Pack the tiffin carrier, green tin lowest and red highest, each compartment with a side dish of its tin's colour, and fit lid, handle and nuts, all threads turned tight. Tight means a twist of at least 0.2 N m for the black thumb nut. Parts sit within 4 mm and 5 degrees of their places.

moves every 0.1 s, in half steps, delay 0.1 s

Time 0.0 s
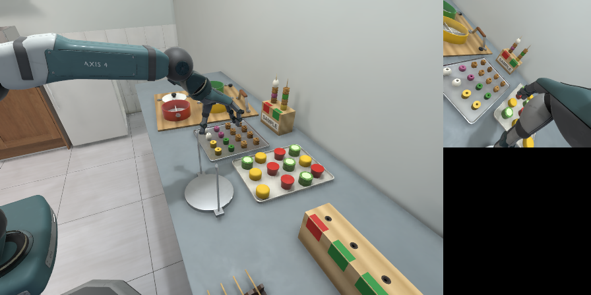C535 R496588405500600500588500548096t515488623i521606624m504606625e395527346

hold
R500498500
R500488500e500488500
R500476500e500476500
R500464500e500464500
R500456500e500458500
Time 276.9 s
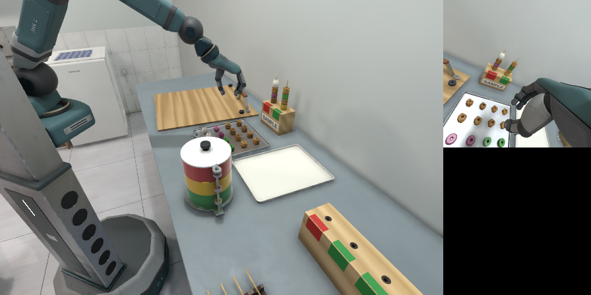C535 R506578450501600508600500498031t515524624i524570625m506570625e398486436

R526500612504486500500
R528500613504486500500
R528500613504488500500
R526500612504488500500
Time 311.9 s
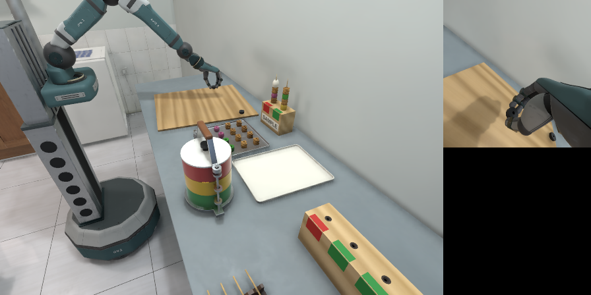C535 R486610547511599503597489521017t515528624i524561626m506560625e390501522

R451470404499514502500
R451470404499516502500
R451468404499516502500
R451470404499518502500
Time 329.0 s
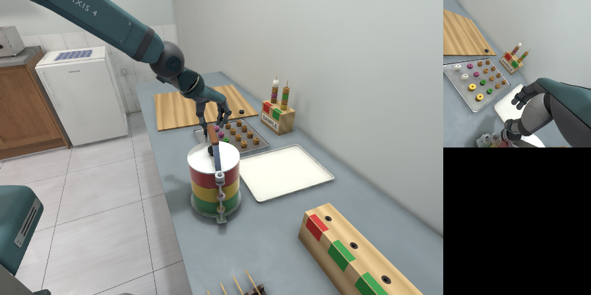C535 R491583399500600500583500555032t511523624i523571626m506571625e408482339

R431500502500492500500t505499500
R455498477500498500500t508500501
R493498478500502500500t508501501
R517502496
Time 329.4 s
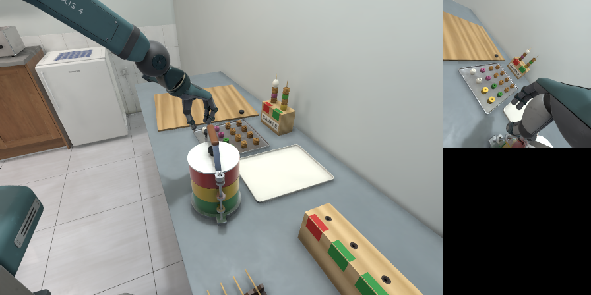C535 R481583401500600500580500560034t511522624i523571626m506571625e403479338

R520502510
R522500508500502500500
R527500502500504500500
R527500491500506500500
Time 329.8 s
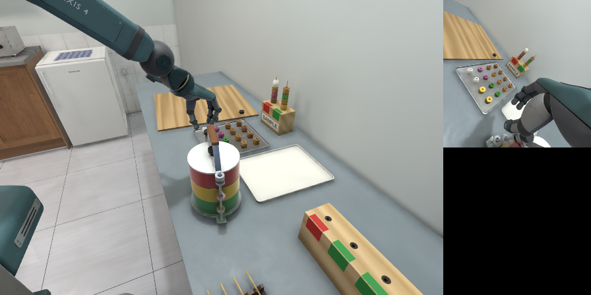C535 R485583402500600500581500559033t515523625i523571626m506571625e405480339

R520500480500506500500
R508498473500506500500
R502498471
R512500481500504500500
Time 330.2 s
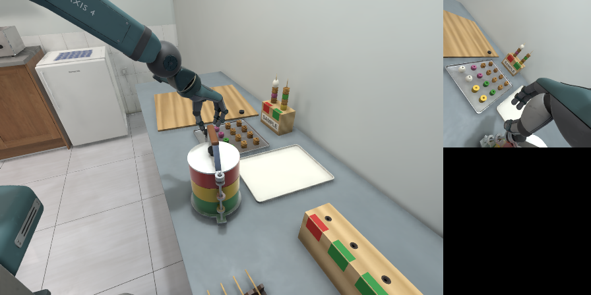C535 R489583399500600500583500556033t515523625i523571626m506571625e406481339

R520500499
R508500535500494500500
R484500560500488500500
R451500539500488500500
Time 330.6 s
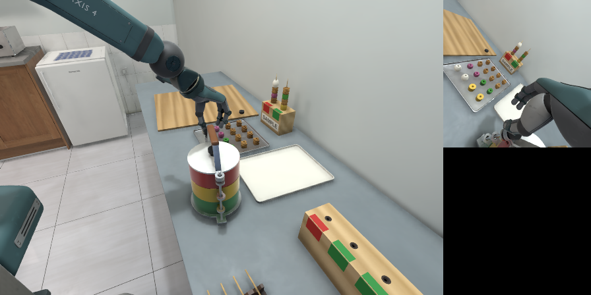C535 R491583399500600500583500555033t515522625i523571626m506571625e408482339

R432500500500492500500
R455500477501498498500
R491500478500502500500
R517502496
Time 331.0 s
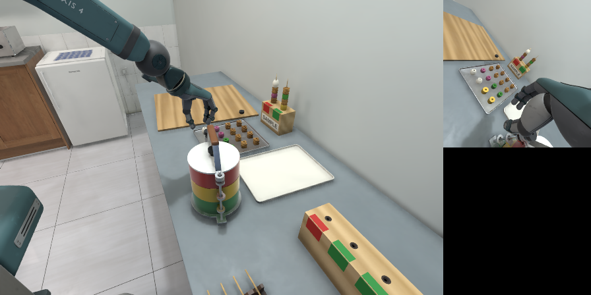C535 R481583402501600500580499560033t515523625i523571626m506571625e403479338

R521502508
R522500508500502500500
R526498504500504500500
R527498491500506500500
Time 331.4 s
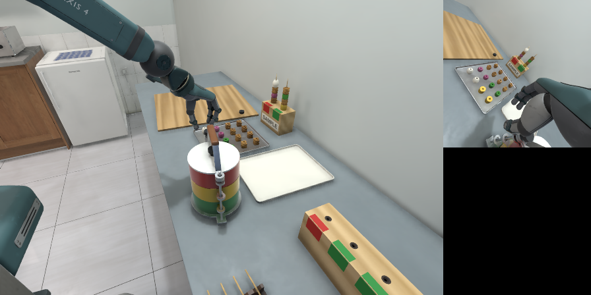C535 R485583402500600500581500559033t515523625i523571626m506571625e405480339

R523500479500506500500
R511500472500506500500
R502500473
R509500482500504500500
